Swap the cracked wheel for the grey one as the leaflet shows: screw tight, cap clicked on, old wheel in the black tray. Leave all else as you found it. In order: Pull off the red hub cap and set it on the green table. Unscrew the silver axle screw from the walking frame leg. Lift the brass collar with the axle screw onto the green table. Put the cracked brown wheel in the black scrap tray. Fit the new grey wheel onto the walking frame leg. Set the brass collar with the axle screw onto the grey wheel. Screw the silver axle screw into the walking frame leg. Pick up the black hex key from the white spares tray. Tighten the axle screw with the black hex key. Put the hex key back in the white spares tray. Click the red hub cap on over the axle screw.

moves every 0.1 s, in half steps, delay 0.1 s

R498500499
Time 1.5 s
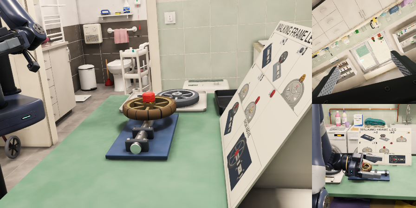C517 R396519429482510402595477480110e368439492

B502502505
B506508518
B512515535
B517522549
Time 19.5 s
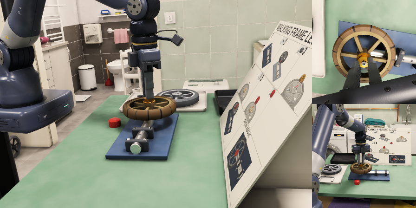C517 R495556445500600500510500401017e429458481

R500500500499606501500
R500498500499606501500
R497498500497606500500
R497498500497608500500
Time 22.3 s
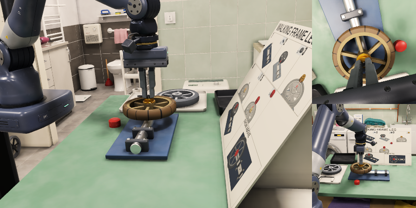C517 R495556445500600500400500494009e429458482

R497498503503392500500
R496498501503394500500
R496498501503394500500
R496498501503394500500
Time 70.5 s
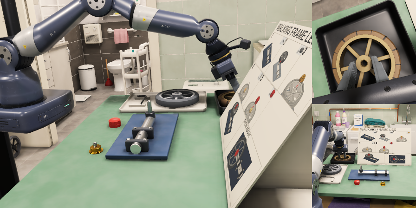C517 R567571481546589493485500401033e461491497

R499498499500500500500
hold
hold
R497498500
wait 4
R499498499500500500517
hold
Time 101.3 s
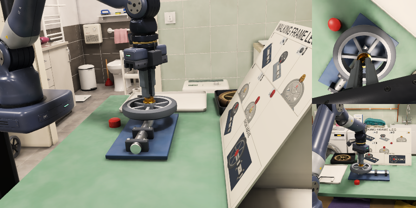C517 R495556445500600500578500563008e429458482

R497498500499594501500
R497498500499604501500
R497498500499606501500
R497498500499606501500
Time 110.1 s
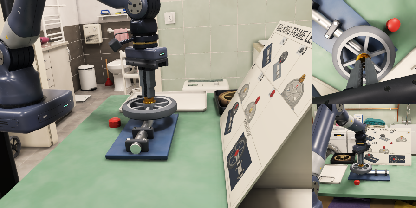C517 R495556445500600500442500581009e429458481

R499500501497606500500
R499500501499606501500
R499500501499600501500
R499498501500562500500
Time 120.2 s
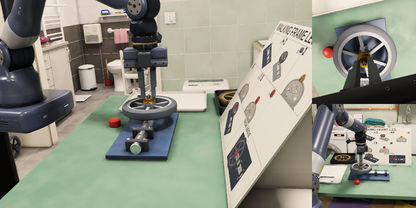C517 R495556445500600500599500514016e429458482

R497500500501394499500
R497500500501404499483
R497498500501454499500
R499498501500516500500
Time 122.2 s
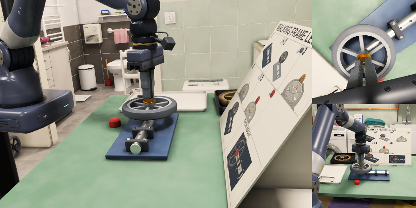C517 R495556445500600500435500424008e429458481

R497498500499606501500
R497498500499606501500
R497498500499606501500
R497498500499608501500
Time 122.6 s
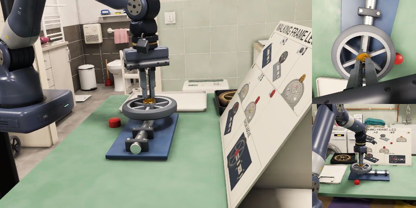C517 R495556445500600500400500494008e429458481

R497498500499606501500
R497498500499608501500
R497498500497606503500
R497498500497606503500
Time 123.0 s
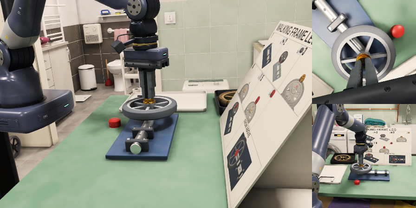C517 R495556445500600500427500568008e429458481

R497498500497606500500
R497498500497606500500
R497498500499606501500
R497498500499600501500
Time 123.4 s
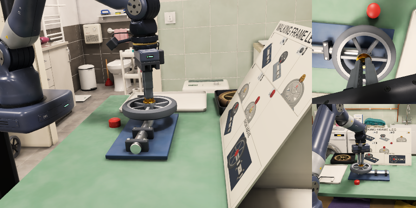C517 R495556445500600500498500600008e429458481

R497498500500564500500
hold
hold
hold
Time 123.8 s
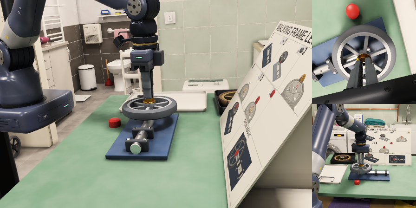C517 R495556445501600500526500597008e429458481

R497498500500482500510
R497498500500460500508
R499498501500432500500
R499500501501408499500
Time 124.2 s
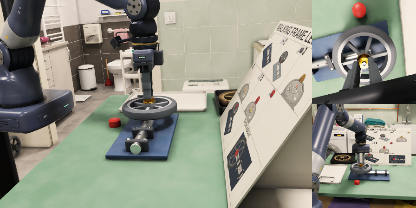C517 R495556445500600500497500600018e429458481

R499500501501396499500
R497498500501394499500
R499498501501392499500
R500498500501392499500
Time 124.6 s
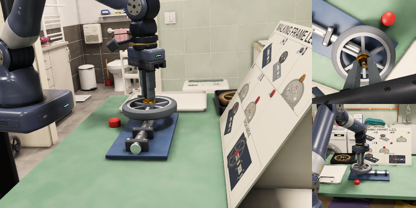C517 R495556445500600500426500568016e429458481

R500500500501394499500
R497500500501394499500
R497498500501394499500
R497498500501394499500
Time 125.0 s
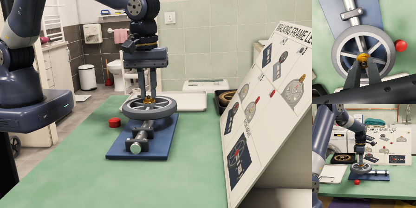C517 R495557445500600500400500494016e429458481

R497498500501392499500
R497498500500392500500
R500498500500394500500
R500498500501394499500
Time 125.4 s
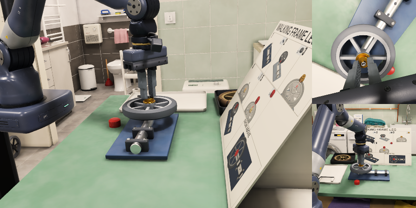C517 R495556445500600500436500423016e429458482

R497500500501394499500
R497500500501394499500
R499498501501394499500
R499498501501394499500
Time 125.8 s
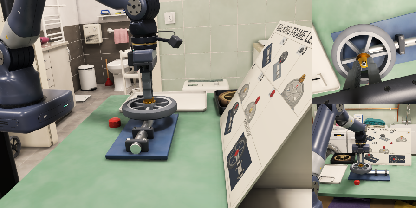C517 R495557445501600500510500401016e429458481

R497498500500394500500
R497498500500392500500
R500498500501394499500
R500500500501394499500
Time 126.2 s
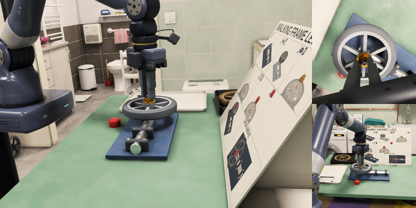C517 R495556445500600500579500438016e429458482

R497500500501392499500
R497498500501394499500
R497498500501394499500
R499498501501392499500
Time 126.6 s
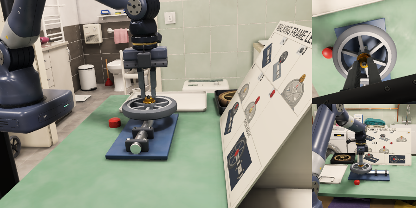C517 R495556445500600500599500514016e429458481

R499500501500392500500
R497498500500402500500
R497498500501438499500
R499498499501478499500
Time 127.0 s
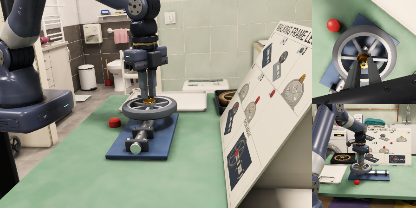C517 R495556445500600500569500572016e429458481

hold
hold
R499498501500518500483
R499498501500540500500
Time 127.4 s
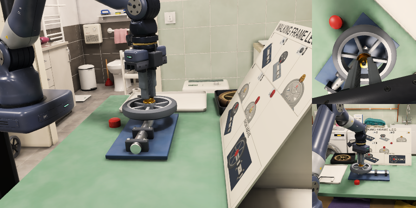C517 R495556445500600500572500569011e429458481

R499500501499568501500
R497500500499592501500
R497500500499604501500
R497500500499606501500
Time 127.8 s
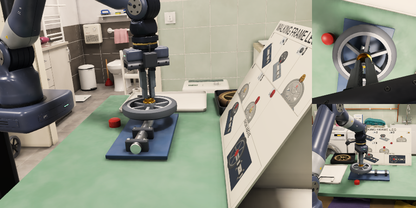C517 R495556445500600500599500514009e429458481

R497500500499608501500
R497500500499608501500
R499500501499606501500
R499500501499606501500
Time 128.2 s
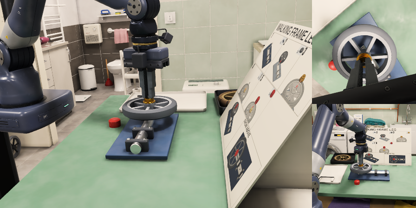C517 R495556445500600500579500438009e429458481

R499500501499608501500
R497500500499608501500
R497500500499606501500
R497500500499606501500
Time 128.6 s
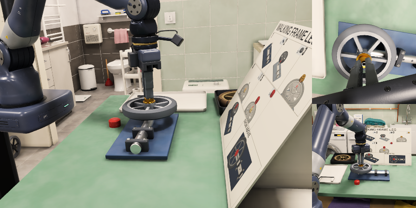C517 R495556445500600500509500400009e429458481

R497500500499606501500
R497500500499606501500
R497500500499606501500
R497500500499606501500
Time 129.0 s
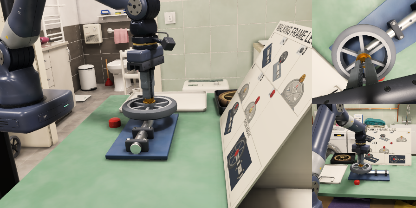C517 R495557445500600500435500424009e429458481

R497500500499606501500
R499500501497602500500
R497500500497576500500
R497500500500552500500
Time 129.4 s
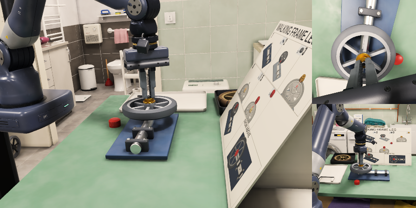C517 R495557446500600500401500485008e429458482

R499500499500538500500
R497498500500494500500
hold
hold
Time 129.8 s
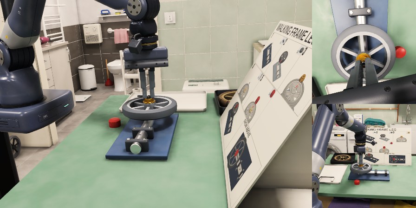C517 R495557446501600500400501491008e429458482

hold
R497498500500500500500
R497498500500500500516
hold
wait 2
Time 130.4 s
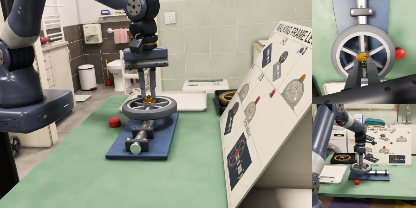C517 R495557446501600500400501491023e429458481

R500496500
R500482500
R498466504500500500536
R496464528504504507500
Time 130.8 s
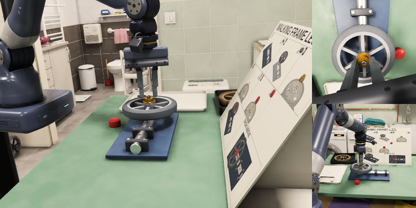C517 R495554445501600500400501491024e428457482

R496476558506510516500
R497496582509512522500
R495514595509514527500
R496522599506514530500
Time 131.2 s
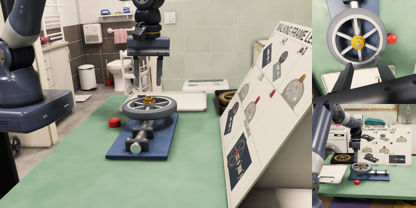C517 R494551459488599506401488497056e432458487

R496522599503512530500
R495520600500512530500
R495520597499512528500
R496520590496510528500
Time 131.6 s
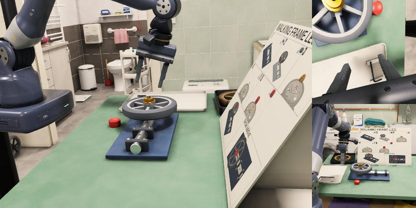C517 R494556481467594509406466507060e441464495

R495518580495508527500
R496512561495506518500
R497508541497504511500
R496504520498502507500
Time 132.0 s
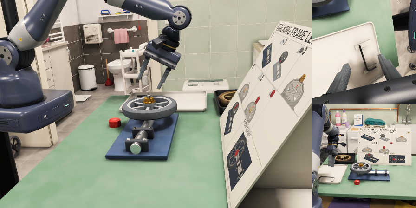C517 R494560497452588508414452514060e448470502

hold
R497498500
hold
R497500500501500499460
R494514497501500499460
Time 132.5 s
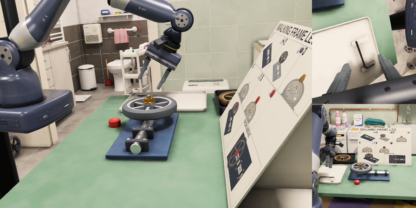C517 R493560499450586508415450514060e448470502

R489530494499500499460
R485544495499498499462
R480548496
R482540498501500499500
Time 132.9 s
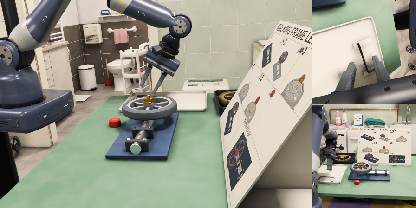C517 R491568498451587508414450513028e449472502

R483528499
R487514501
R494504500
hold
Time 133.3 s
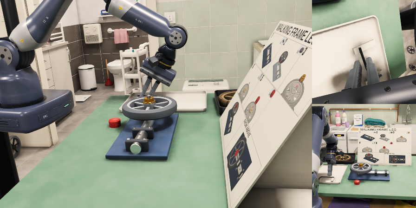C517 R489573498451587508414450513013e450472501

hold
hold
R496502501
R493506501
R493508501
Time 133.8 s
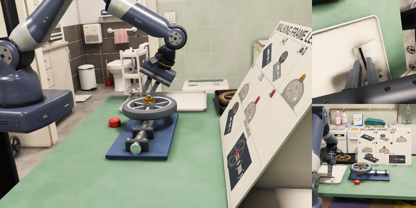C517 R488574499451587508414451513013e450472501

R493508501
R493508501
R493506501
R494504500
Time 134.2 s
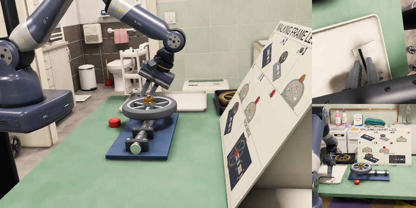C517 R487576499451587508414451513013e450473501

R497498500
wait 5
R497502500
R494504500500500500487
hold
hold
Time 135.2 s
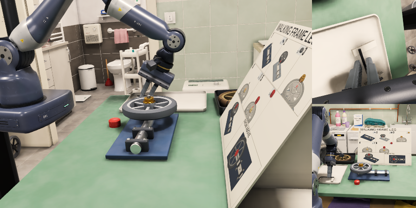C517 R487576499451587508414450513006e450473501

hold
hold
hold
R499480499
R499454499
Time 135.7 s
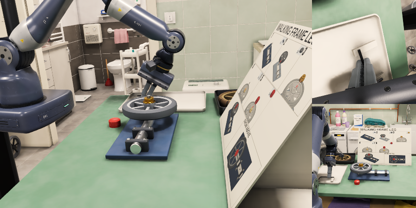C517 R487576499451587508414450513004e449472501

R499424499
R499410496497498497500
R502422485485494487500
R510444472470490473500
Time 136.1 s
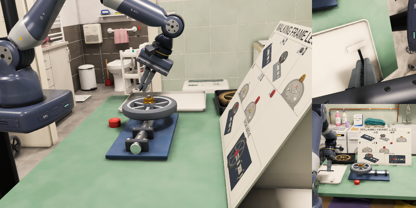C517 R487560498453588506413453514004e441463503

R514468462462484465500
R516484455458478457500
R519492453461474455500
R520490451462472453500
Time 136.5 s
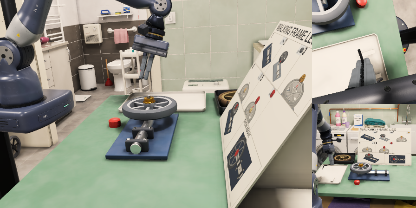C517 R491554490481595475402483511004e429453508

R522488450468468453500
R525484450472462452500
R527484450481460450500
R529484452491462449500
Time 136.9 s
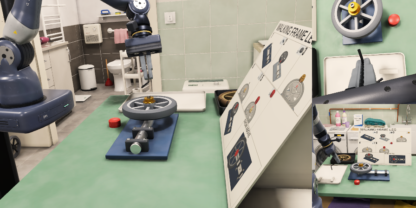C517 R496551479522586454403518486004e417446508

R526484454509472448500
R523484457526486449500
R520484460537496449500
R518484461542502451500
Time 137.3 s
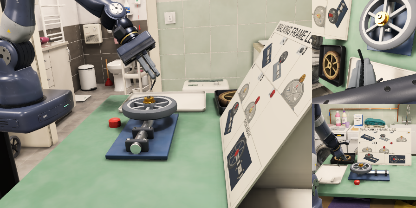C517 R502548470560574469420555475004e410443501

R520480460544504451500
R521478458544500454500
R521478458540484458500
R522476456534468457500
